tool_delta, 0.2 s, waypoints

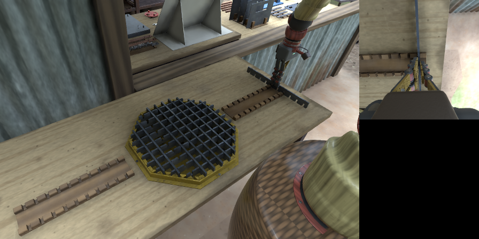R 464 614 906, -1 100 -1, 81 1 58, 6. Base. Camera 662, 2 69 72, 100 -3 0

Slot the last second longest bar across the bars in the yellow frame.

R501498463499500500494 B500500500
